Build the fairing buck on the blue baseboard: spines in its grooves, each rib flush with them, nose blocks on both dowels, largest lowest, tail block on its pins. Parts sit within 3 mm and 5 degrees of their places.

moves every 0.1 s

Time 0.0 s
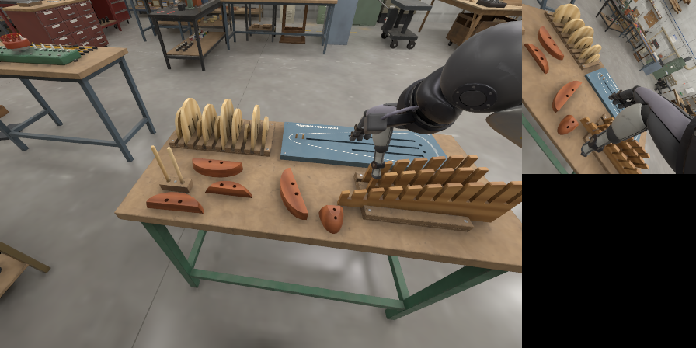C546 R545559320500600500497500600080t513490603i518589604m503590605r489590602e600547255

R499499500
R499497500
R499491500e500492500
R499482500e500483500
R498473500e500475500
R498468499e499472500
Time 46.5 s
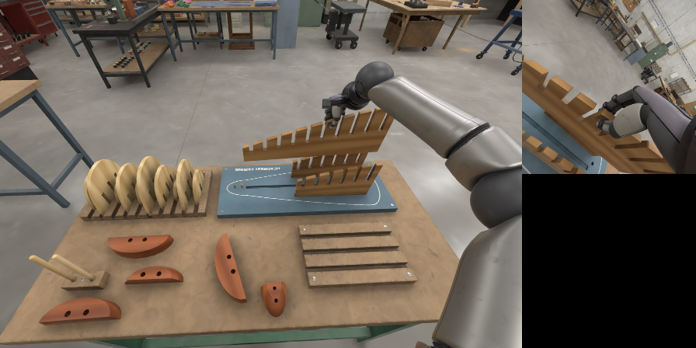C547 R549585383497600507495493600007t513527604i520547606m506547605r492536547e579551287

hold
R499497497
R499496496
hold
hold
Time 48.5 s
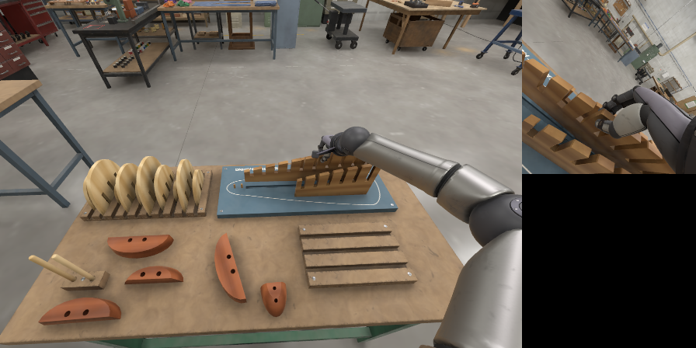C547 R549618381496599515498485599007t513527604i520547606m506547605r492536547e585563285

hold
hold
hold
R499498499501499500500
R499498499502499500500
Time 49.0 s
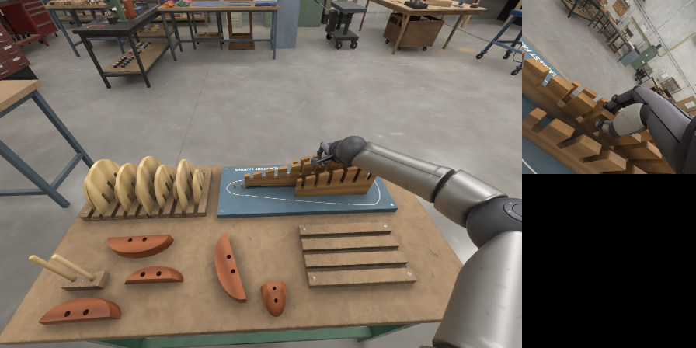C547 R549622381495599516498483599007t513527604i520547606m506547605r492536547e585565285

R500498499503499500500
R499498498503499500500
R499499498
R499502498
R500503499
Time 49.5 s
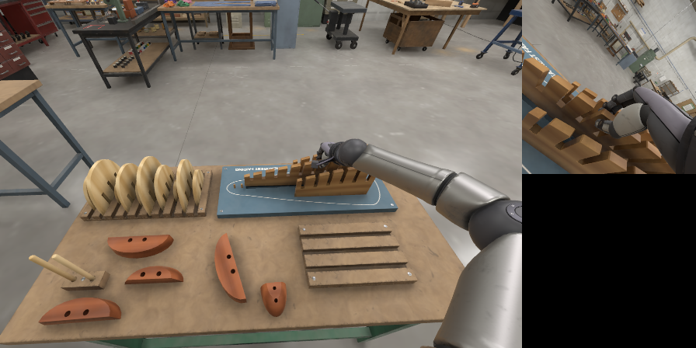C547 R549622381495598519497480598007t513527604i520547606m506547605r492536547e586565284

R500504498
R499502496
R499500492
R499499490
R499499490
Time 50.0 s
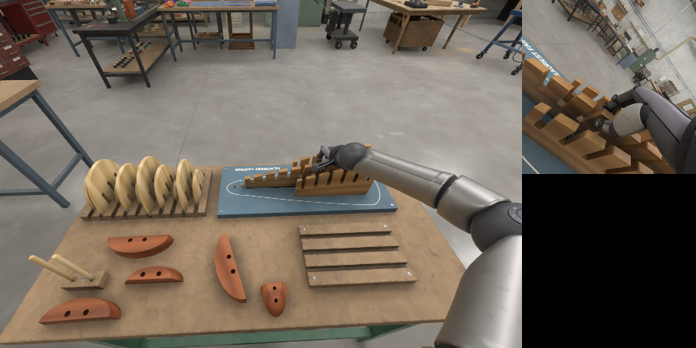C547 R550624379495598519497480598007t513527604i520547606m506547605r492536547e587566283

R499499496497500499500
R499498503495500499500
R499497508493500499500
R498497509492500500500
R499497508494500500500
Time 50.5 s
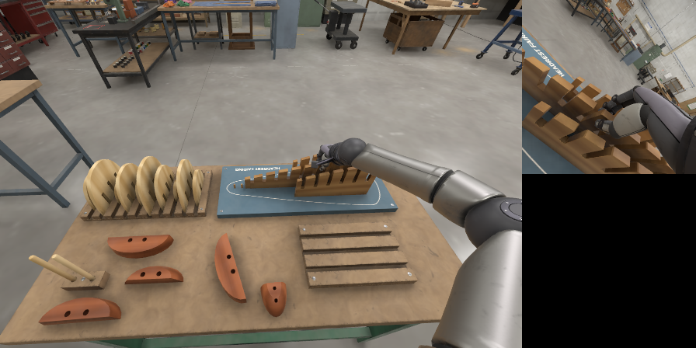C547 R550624380496599512497488599007t513527604i520547606m506547605r492536547e584565286

R500497505496500500500
R501498504497500499500
R502498503
R502498504498500499500
R502498504498500500500
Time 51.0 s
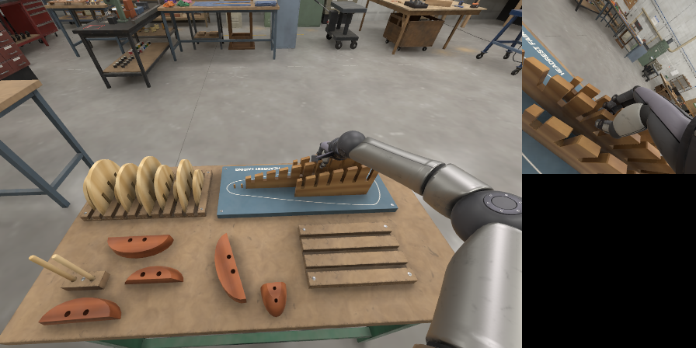C547 R550624383497600507497493600007t513527604i520547606m506547605r492536547e581565288

R501499502
R499501501
R498502500
R497502500
hold
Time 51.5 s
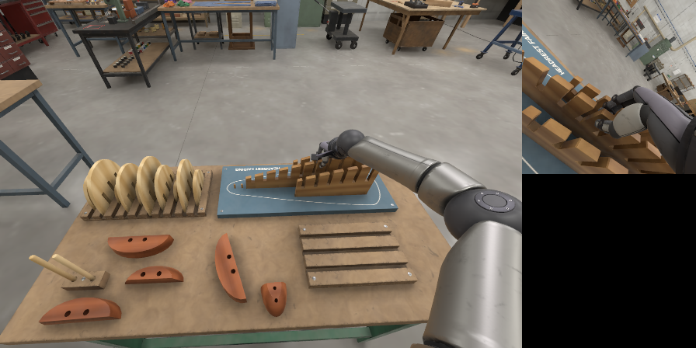C547 R550625384496600506497494600007t514527604i520547606m506547605r492536547e580565290

R499500499
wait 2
Rt501509497i499495498m499496498
Rt500499500i500499500m500499500
Rt500498500i500502500m500502500
Rt500498500i500503500m500503500
R499500499t500497500i500504500m500504500
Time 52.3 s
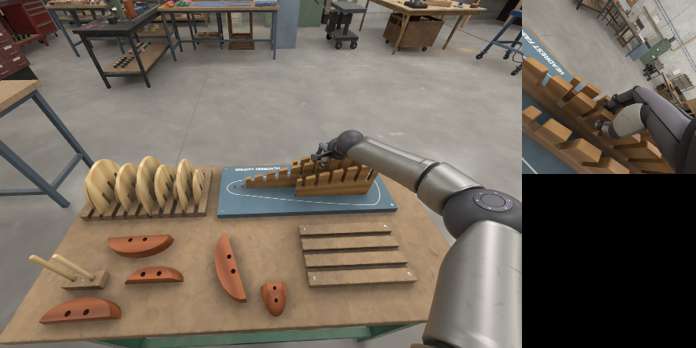C547 R550625384496600506497494600011t514525604i521549606m506549605r492536547e580566290

Rt500494500i500509500m500508500r500499502
Rt500497500r500499504
Rt499499500i499505500r500498505
Rr500499505
Rr500499505
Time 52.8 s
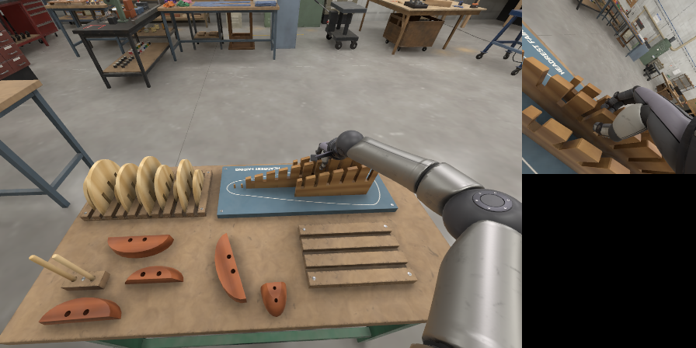C547 R550626384496600506497494600023t513521604i520557606m506557605r492534552e580566290

R499492499
R499481499r500500502
R498474498501502500500t500498500i500502500m500502500
R496474497501505500500
R493481496502511500500e500490498
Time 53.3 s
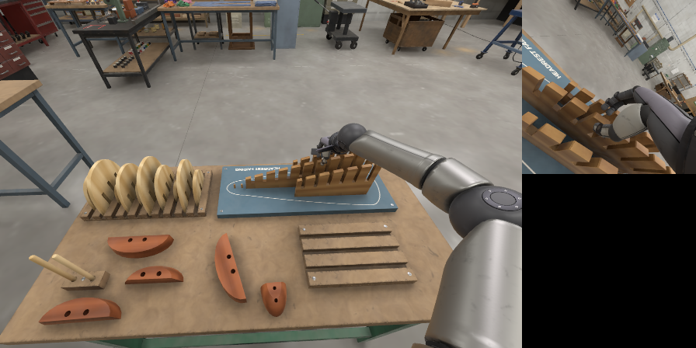C547 R550619384496600507499493600025t512520604i520558606m506558605r492534555e580562289

R490487495503516501500e498492500
R488492494504520501500e496493502
R487494494504522501500
R487495494505523501500
R486495494505523502500
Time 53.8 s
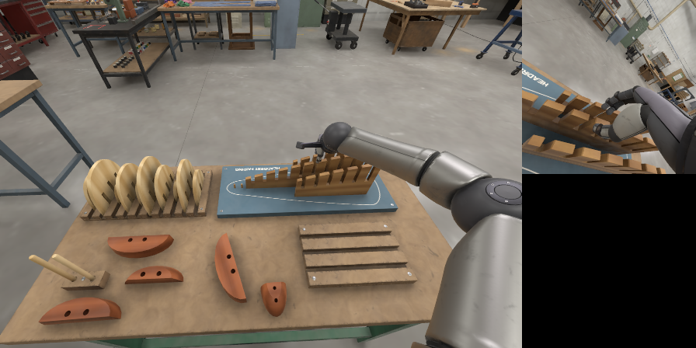C547 R546615382498599512527489596027t512520604i520559606m506559605r492534555e578559290

R487496493505523502500
R487495493505523502500
R487495493505523501500
R486495494505523501500
R486495494505523501500e481501511
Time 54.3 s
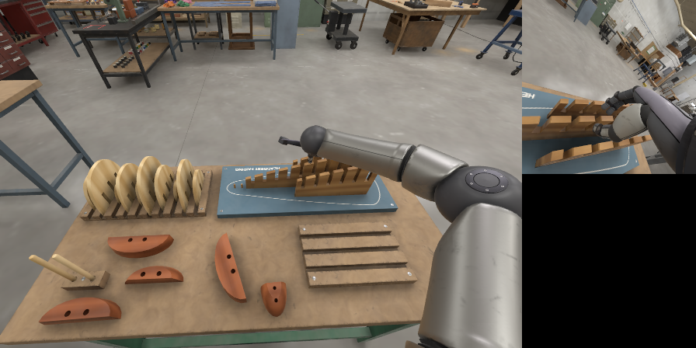C547 R540614380501598520558483580027t512520604i520559606m506559605r492534555e572556293

R486495494505523502500
R486495494505523502500
R486496493504523502500
R486496493504522501500
R486496493504522501500
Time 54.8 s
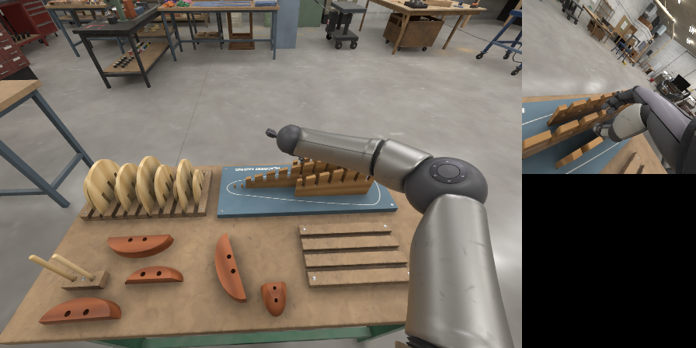C547 R535612378506597525582481554027t512520604i520559606m506559605r492534555e562557298

R486495494505523501500
R486495494505523502500
R486495494505523502500
R486496493504523501500e471508508
R487496494504521501500e473509507
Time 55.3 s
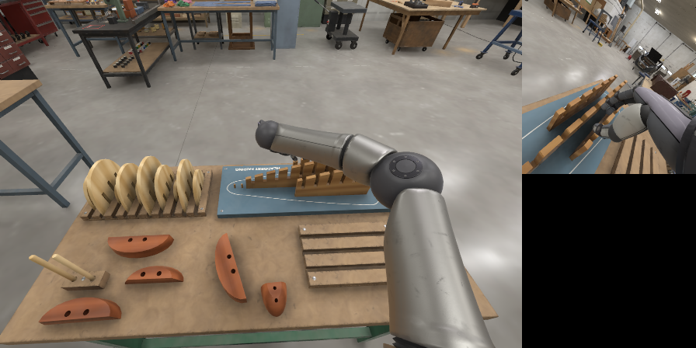C547 R530610375513595529595480522027t512520604i520559606m506559605r492534555e551558302

R489496495504519501500
R491497496503513501500
hold
R498498498501503500500
R499499499500501500500
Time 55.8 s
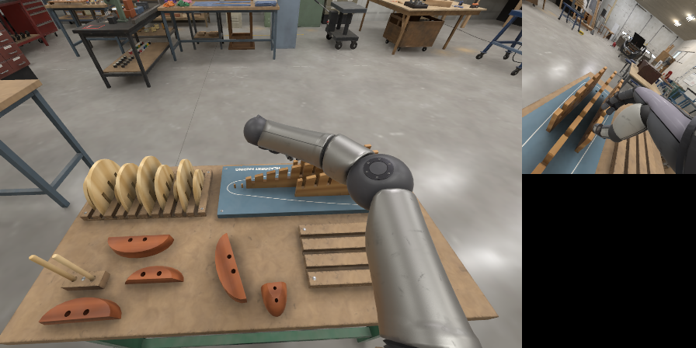C547 R527610374517594530598481504027t512520604i520559606m506559605r492534555e544560303

R500499499
hold
hold
hold
B500502500
B500507500
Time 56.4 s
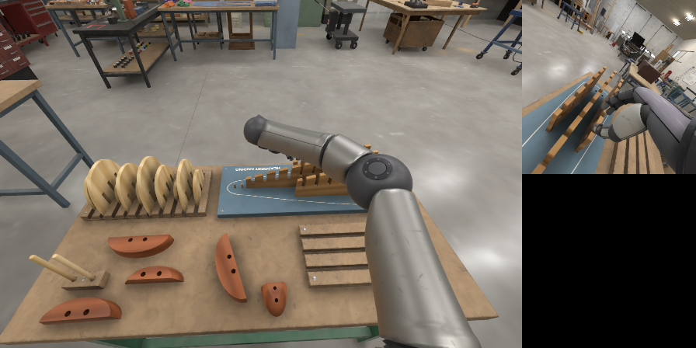C547 R527610374517594529598481504027t512520604i520559606m506559605r492534555e543560303

B500516500
B499525500
B499533500
B499541501
B500548501
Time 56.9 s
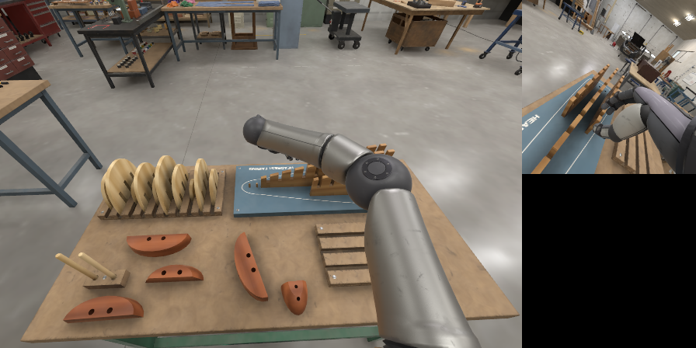C547 R527609374517594529598481504027t512520604i520559606m506559605r492534555e545560303

B499554501
B499559500
B499563500
B499567501
B499570501
